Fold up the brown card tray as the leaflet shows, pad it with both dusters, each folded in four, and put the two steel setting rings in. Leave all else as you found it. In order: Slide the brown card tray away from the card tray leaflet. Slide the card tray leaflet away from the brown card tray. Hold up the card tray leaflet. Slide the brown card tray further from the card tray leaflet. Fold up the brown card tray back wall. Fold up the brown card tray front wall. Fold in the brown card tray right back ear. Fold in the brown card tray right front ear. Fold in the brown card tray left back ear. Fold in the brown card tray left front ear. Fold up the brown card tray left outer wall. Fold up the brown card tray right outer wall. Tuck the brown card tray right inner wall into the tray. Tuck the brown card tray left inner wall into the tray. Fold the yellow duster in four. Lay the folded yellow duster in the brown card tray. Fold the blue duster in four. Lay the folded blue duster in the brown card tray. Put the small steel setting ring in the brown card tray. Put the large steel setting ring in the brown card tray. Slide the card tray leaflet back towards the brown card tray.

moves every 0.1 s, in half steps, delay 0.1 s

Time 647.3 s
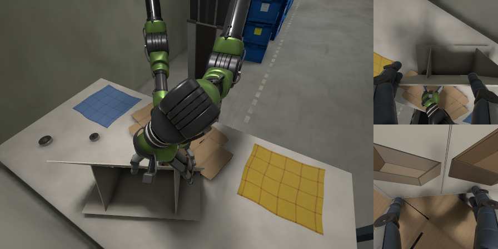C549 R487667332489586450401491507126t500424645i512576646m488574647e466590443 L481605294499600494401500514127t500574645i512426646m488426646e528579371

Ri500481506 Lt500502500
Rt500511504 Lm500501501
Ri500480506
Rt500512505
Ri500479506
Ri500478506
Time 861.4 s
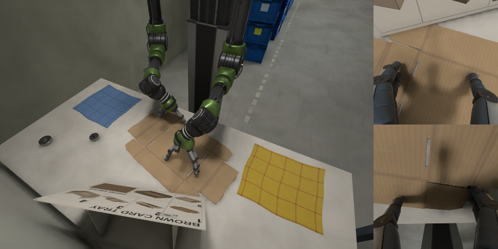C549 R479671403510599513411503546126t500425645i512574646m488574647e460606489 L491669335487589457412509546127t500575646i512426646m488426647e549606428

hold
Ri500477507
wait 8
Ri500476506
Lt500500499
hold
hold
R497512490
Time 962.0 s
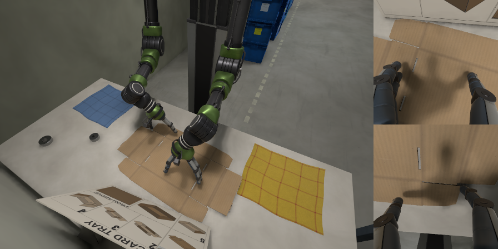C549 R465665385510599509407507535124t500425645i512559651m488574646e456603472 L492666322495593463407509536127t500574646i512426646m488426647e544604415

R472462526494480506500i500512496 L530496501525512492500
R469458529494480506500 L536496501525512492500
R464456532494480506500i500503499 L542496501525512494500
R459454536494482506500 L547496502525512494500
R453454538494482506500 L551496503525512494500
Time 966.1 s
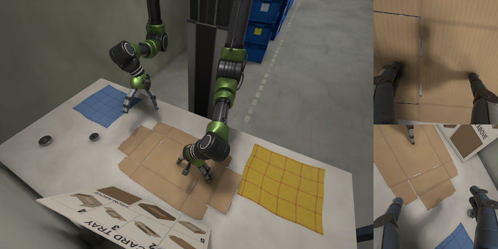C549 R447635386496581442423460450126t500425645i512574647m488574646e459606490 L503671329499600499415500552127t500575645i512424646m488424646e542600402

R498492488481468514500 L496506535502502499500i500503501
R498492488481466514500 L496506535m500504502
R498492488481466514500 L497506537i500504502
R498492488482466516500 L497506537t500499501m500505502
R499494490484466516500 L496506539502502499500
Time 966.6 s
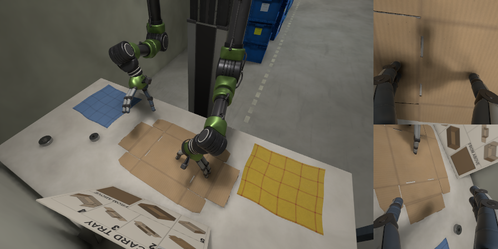C549 R447633383505571430445444439126t500425645i512574647m488574646e459606491 L502671336500600499415500553127t500576645i512425646m488425646e543602409

R499494490484466516500 L496506539m500505502
R499496490484466516500 L496508541i500504501
R498496488484466516500 L496508539502502499500
R500496487484464516500 L496508539i500504501m500504502
R498496488486464517500 L496508539
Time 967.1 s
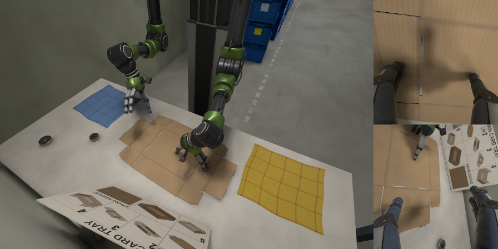C549 R447632380517563424469430435126t500425645i512574647m488574646e458606490 L501671343500600499416500554127t500576645i512426646m488426646e545604414

R498498488486464517500 L498508539t500498501
R498498488486464517500 L498508539
R501500489486464517500 L498508539502502499500
R498498488486464517500 L498508539
R498500488489464518500 L497508537m500505502
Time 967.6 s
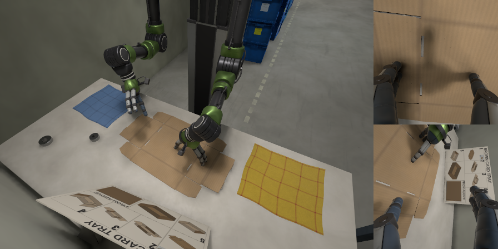C549 R447632377530558424496421438126t500425645i512574647m488574646e457605487 L500671349500600500416500554127t500576645i512426646m488426647e546605420

R498500488489464518500 L498508534
R499502490489464518500 L498508532500502500500
R501502489489462518500 L498508532i500504502
R499502490491462518500 L499508530t500497502
R498504488491462518500 L498508528
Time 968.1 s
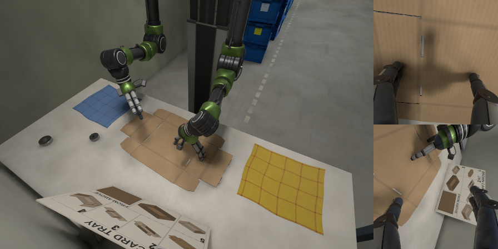C549 R447632374544556430523418448126t500425645i512574647m488574646e455605483 L499671355500600499417501555127t500576645i512426647m488426647e548605425

R498506488491462518500 L499508523
R498506488491462518500 Lt500497501m500504501
R501506489493462519500 L502508512
R498506488493462519500
R499506490493462519500 L503506510
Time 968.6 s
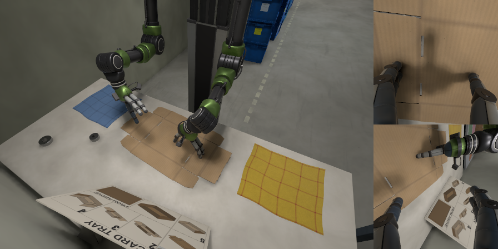C549 R447634372555559441547420464126t500425645i512574647m488574646e453604477 L498671358500600499417500555127t500575646i512426647m488426647e548606427

R499508490493462519500 L502506508i500504501
R501508489494462521500 L502506508502502499500
R501510489496462520500
R498508488496462520500 Lt500498500i500503501
R498510488496460520500
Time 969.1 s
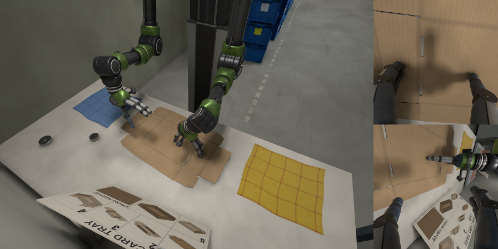C549 R447636370561564454565426482126t500425645i512574647m488574646e452603472 L498671358500600499417500555127t500575646i512427647m488427647e548606427

R498510488496460520500 Li500502501m500502501
R499512490498460520500
R499512490498462520500
R498514488498462520500 Lt500498501
R499514490498462521500
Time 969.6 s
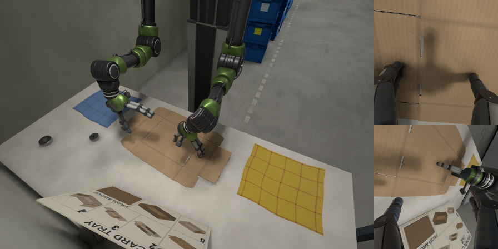C549 R446639367562573473577437508126t500425645i512574647m488574646e451600465 L498671358500600499417500555127t500575645i512426647m488427647e548606427

R498514488498460521500 Lm500502501
R501514489498460521500
R498516488500460521500
R499516490500460521500
R498516488501460523500
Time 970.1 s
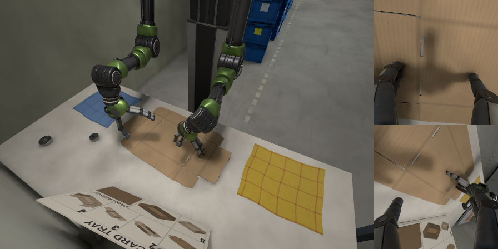C549 R446643365556582490580450533126t500425645i512574647m488574646e451598458 L498671358500600499417500555127t500575645i512426647m488427647e548606427

R499518490501462523500
R499518490503462522500
R501520489503462522500 Lm500501501
R499520490503460522500
R498520488503460522500 Lt500499501i500502500
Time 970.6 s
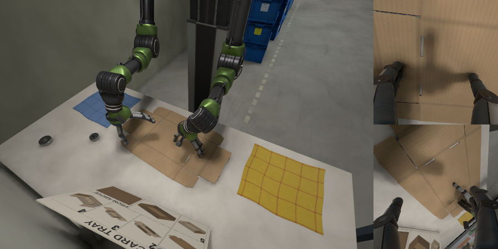C549 R445647362543590505575461553126t500425645i512574647m488574646e452596454 L498671358500600499417500555127t500575645i512426647m488426647e548606427

R498520488503460524500 Lm500501500
R498520488503462524500
R501518489504466520500 Lt500499501i500501501
R500518494505470517500
R498514494502478514500
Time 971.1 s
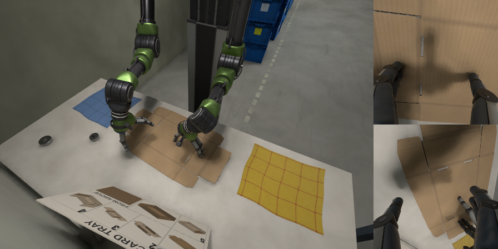C549 R444652360523596519561471574126t500425645i512574647m488574646e454593448 L498671358500600500417500555127t500575646i512427647m488427647e548606427

R499510496501484510500
R499504498500490506500
hold
R501500502
hold
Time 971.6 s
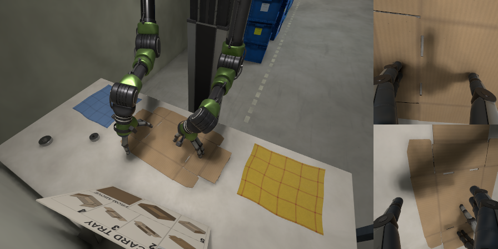C549 R444654359515597522554474580126t500425645i512574647m488574646e455592447 L498671358500600500417500555127t500575646i512427647m488427647e548606427

Li500501500m500500499
Li500501500m500500499
Lt500499500i500500501
Li500500501m500500501
Lm500500501
Lt500499500i500501500
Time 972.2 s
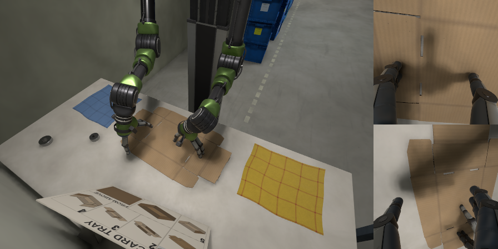C549 R444654359515597522554474580126t500425645i512574647m488574646e455592447 L498671358500600500417500556127t500575646i512426647m488426646e548606427

hold
Li500500499
Lt500499500
hold
Rt500503500i500497500m500497500
R501500502t500507503i500495502m500494502
R500502500t500503500i500497500m500497500
R499506498t500502501i500499501m500498501
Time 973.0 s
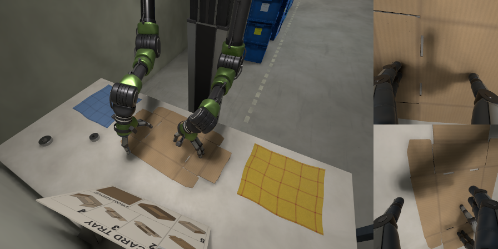C549 R444654359515597522554474580124t500429647i512570648m488570647e455592447 L498671358500600500417500556127t500575645i512426646m488426647e548606427

R499506496t500509502i500493502m500493502 Li500501501
R499508496t500503499i500497499m500497499
R499506496t500505498i500495498m500494498 Lt500499501
R499508496t500498499i500503499m500502499
R499508496t500509501i500494501m500494501
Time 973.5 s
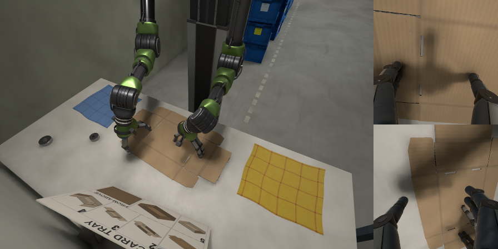C549 R444656358515596522554474580111t500436646i512564647m488563647e455592445 L498671358500600500417500556127t500575645i512426647m488426647e548606427

R498510494t500503500i500496500m500496500
R498510494t500506499i500491499m500493499
R496510495i500492499m500493499
R496512495t500505500i500498500m500497500
R498512494t500501500i500499500m500498500
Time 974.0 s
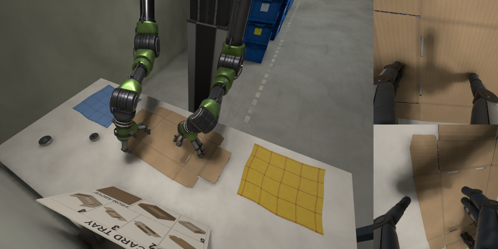C549 R443658356515596522554474580097t500442646i512556647m488556647e454590444 L498671358500600500417500556127t500575646i512426647m488426647e548606427

R498512494t500507500i500493500m500495500
R498510494t500509500i500490500m500496500
R498510494t500510499i500489499m500492500
R498510494t500501500i500499500m500497500
R498512494t500509500i500493500m500489500
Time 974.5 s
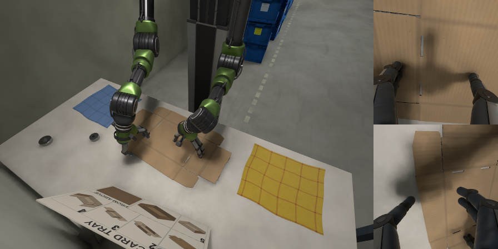C549 R443661354515597522554474580078t500452646i512546647m488549647e454589441 L498671358500600500417500556127t500575646i512426647m488426647e548606427

R498512494t500505497i500495496m500495500
R498510494t500507493i500492492m500493494
R499510496t500503493m500495493
R499510496t500503493i500496493m500493489 Li500501500
R499510496t500504493i500496493m500496493
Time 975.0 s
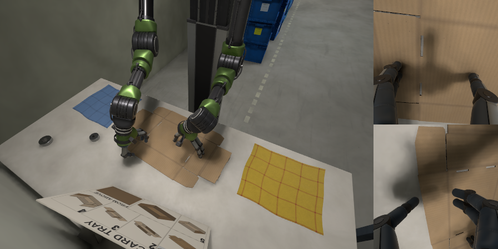C549 R443664353515596522554474580061t500460639i512538639m488539641e454587439 L498671358500600500417500556127t500575646i512426647m488426647e548606427

R499508496t500505493i500496493m500496493
R497506497t500505494i500496495m500496495
R497506497t500505496i500496497m500496496
R497506497t500505498i500495499m500496498
R499506498t500504499m500496499
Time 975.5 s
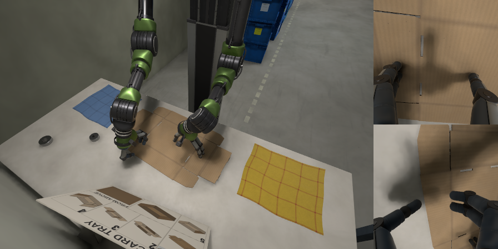C549 R442665352515597522554474580046t500468630i512531631m488531631e453585437 L498671358500600500417500556127t500575646i512426646m488426647e548606427

Ri500499499m500498499
Rt500506498i500496499m500496499
Rt500502500i500498500m500497500
Rt500504498i500496499m500497499 Lm500501500
Rt500499501i500500501m500499501
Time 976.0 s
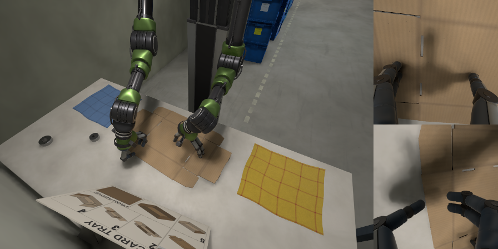C549 R442666351515597522555474580034t500474628i512525630m488526630e453585436 L498671358500600500417500556127t500575646i512426646m488426646e548606427

hold
R501506502i500501500
R501512502 Lm500501501
R501516502
R501516502
R501516504 Li500500501
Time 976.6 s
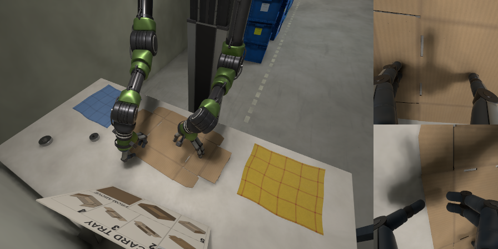C549 R442668351515597522555474580036t500473630i512526630m488526631e453584435 L498671358500600500417500556127t500575646i512426646m488426647e548606427

R501514504
R501514504
R501512504
R501512504 Li500501500
R501510504
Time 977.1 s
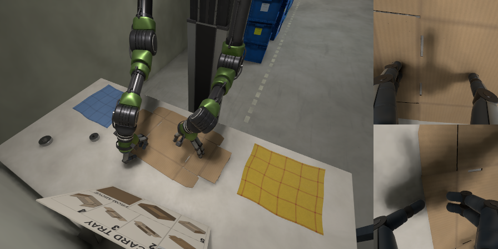C549 R442672352515597522554474580036t500473630i512526630m488526631e453583434 L498671358500600499417500556127t500575646i512426647m488426647e548606427

R501508502
R501506502
R501504504
hold
R504500505 Lm500501500
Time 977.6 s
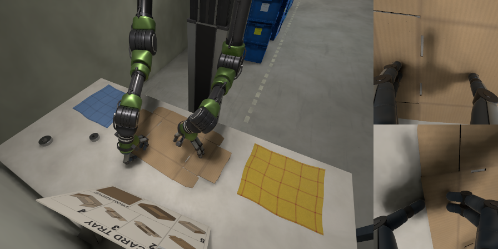C549 R442673352515597522555474580036t500473629i512526630m488526631e453583434 L498671358500600500417500556127t500575646i512426647m488426647e548606427

R504500507
R505500509
R505500509
R505500509 Li500501500
R505500509
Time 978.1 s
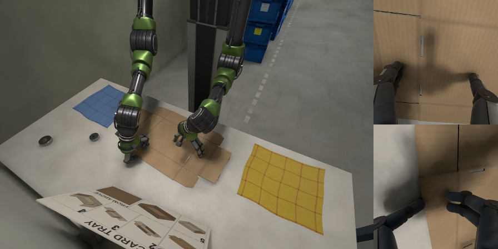C549 R443673353515597521555474580036t500473629i512526630m488526631e453584435 L498671358500600500417500556127t500575646i512426647m488426646e548606427

R506500511
R506502511
R505502509
L501504504
hold
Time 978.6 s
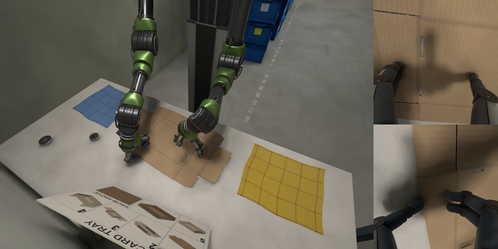C549 R444673354514597521555475580038t500471630i512526630m488526631e454586437 L498671358500600500417500556127t500575646i512426646m488426646e548606427

Rt500502500
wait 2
R504500505
R504498505t500503500
R502494506 Li500501501m500501501
R502492506
R502488506t500503499
R503486503
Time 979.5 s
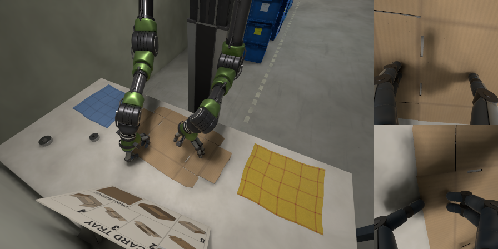C549 R444672354515597521555474580037t500472630i512526630m488526631e454586438 L498671358500600500417500556127t500575646i512426647m488426647e548606427

R503486503
R503484503t500501499 Lt500499500
R501486504t500499500 Lt500499500
R501486504 Lt500499500i500502500
R502486506 Lt500499500
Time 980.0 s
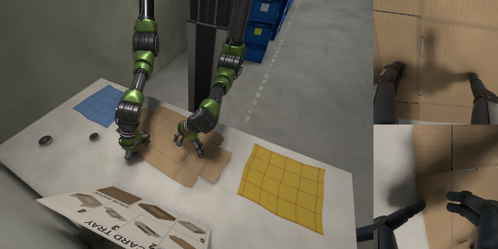C549 R444669355515597521555474580035t500474629i512526630m488526631e454588440 L498671358500600500417500556127t500575645i512426647m488426647e548606427

R502486506 Lt500500501
R502488506t500499500
R501488504 Lm500502500
R501492504 Lt500499500
R501494502 Li500501501
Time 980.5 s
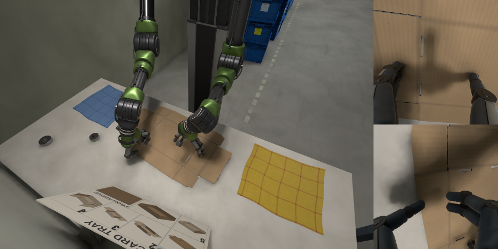C549 R445667355515597522555474580036t500473629i512526630m488526631e455589441 L498671358500600500417500556127t500576646i512426646m488426647e548606427

hold
Lt500499500
R501498502
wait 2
R521502481
R542506461 L501506504
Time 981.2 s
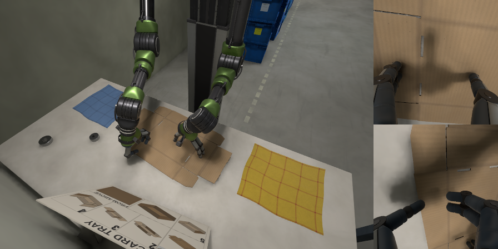C549 R445666355515597522555474580036t500473629i512526630m488526631e455588441 L498671358500600500417500556127t500575645i512426647m488426646e548606427

R558506444
R558508444 L501508504
R551508450 L501508504m500502502
R540508462 L501510504
R528504476 Li500502501
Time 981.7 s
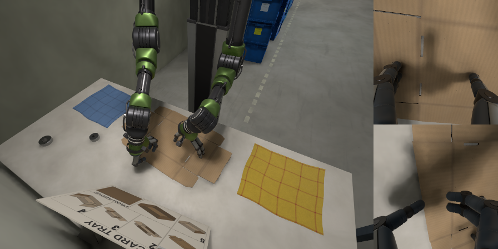C549 R457669344515596522554474580036t500473629i512526630m488526631e459572423 L498671358500600500417500556127t500576645i512426647m488426647e548606427

R516500491 L501512504t500498501m500502501
R508498498
hold
hold
hold
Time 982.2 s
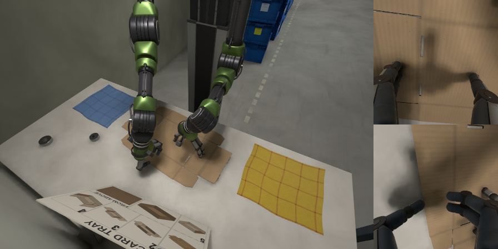C549 R460669342515597522555474580036t500473629i512526630m488526631e461565417 L498671358500600499417501556127t500576645i512426647m488426647e548606427

R499498503
Lm500503500
R501500504e500492494 L501512504
R503500503e501484489
Lt500498502
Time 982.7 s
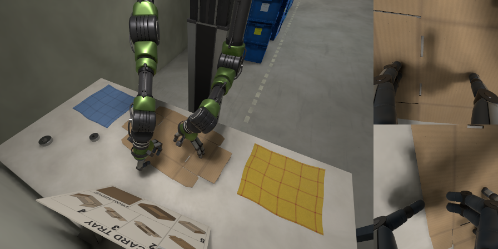C549 R460669342515597522555474580036t500473629i512526630m488526631e460565418 L498671358500600499417500556127t500576645i512426647m488426646e548606427

Lt500497502i500503500
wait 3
Lm500503502
Li500503502
R499500503e497506503 Lt500497501
hold
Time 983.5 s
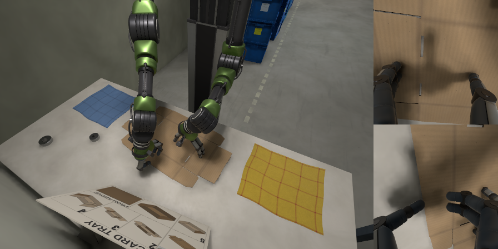C549 R460669342515597522555474580036t500473629i512526630m488526631e461564417 L498671358500600500417500556127t500575646i512426646m488426646e548605426

hold
R499498503
hold
hold
Re500530519 L501510504
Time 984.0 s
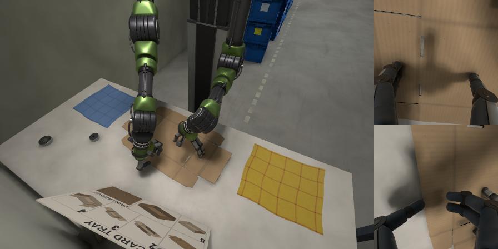C549 R460669342515597522555474580036t500473629i512526630m488526631e461565417 L498671358500600500417500556127t500575646i512426646m488426646e548606426

R501496502e500556534 Le500512500
Re499576542 Li500503502e501522502
Re499578538 Lt500496501e501532502
Re500576532 Lm500504502e501540502
Re498572526 Le501544502
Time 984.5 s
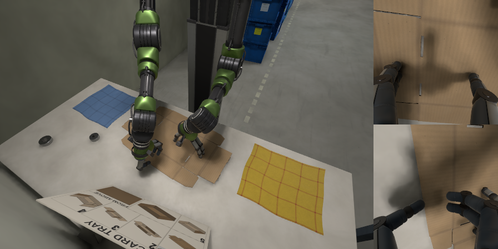C549 R460669342515597521555474580036t500473629i512526630m488526631e461580425 L498671358500600500417500556127t500575645i512426647m488426647e548611427

Re498566520 Le500546500
R499500503e499558515 Le500544500
Re499548511 L501512504m500504501e500538500
Re498536507 Li500504501e499530498
R501500502
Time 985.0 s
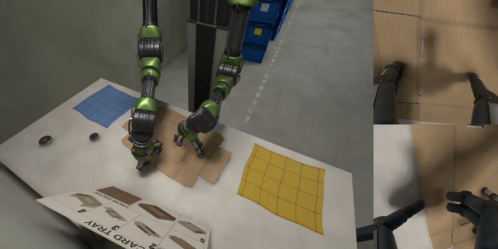C549 R460669342515597521555474580036t500473629i512526630m488526631e460592429 L498671358500600499417501556127t500575645i512426647m488426647e548619427

hold
Li500504501
hold
hold
R506502492
R512506484 Lm500505502
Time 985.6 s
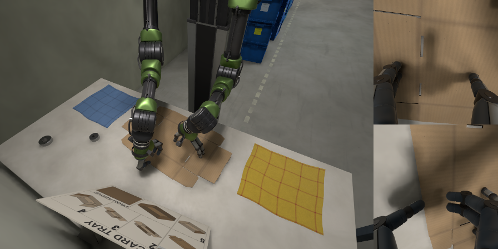C549 R460669342515597522555474580036t500473629i512526630m488526631e461593429 L498671358500600500417500556127t500575645i512426646m488426646e548620427

R517508480
R517508482 Lt500496502
R513508488
R510508491499500498500
R505510496
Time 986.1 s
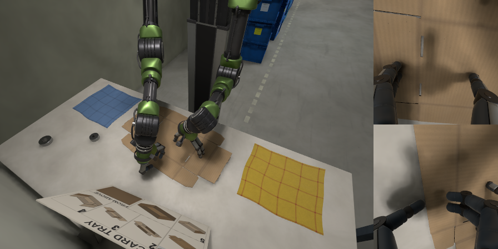C549 R463671338515596522555474580036t500473629i512526630m488526631e462586422 L498671358500600500417500556127t500575645i512426646m488426646e548620427

R502510499 Lt500496502i500504502
R501510502
R501510502
R501510502
R501508504
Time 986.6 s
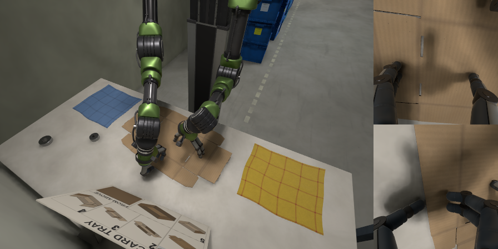C549 R464673338515596522554473580036t500473629i512526630m488526631e462583420 L498671358500600500417500556127t500575646i512426647m488426646e548620427

Lm500505502
hold
R501504508t500499501
R502504508
R503504510 Li500505502
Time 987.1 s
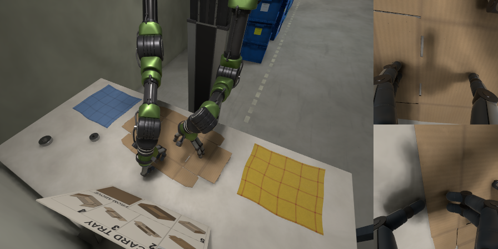C549 R464674338515597521554474580036t500473629i512526630m488526631e462584421 L498671358500600500417500556127t500575646i512426647m488426646e548620427

R504504511t500499502
R504504511
R504504513
R504504513 Lm500506503
R507504515t500498501
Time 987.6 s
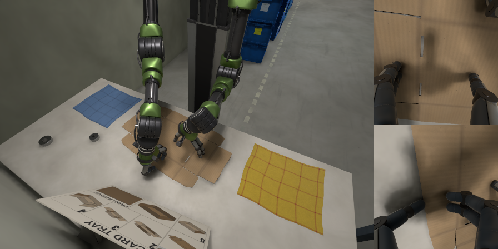C549 R464673339515597521554474580036t500473629i512526630m488526631e463587423 L498671358500600500417500556127t500575646i512426647m488426646e548620427

R507506515
R507506515 Lm500506502
Rt500501501
hold
R504508511t500503500
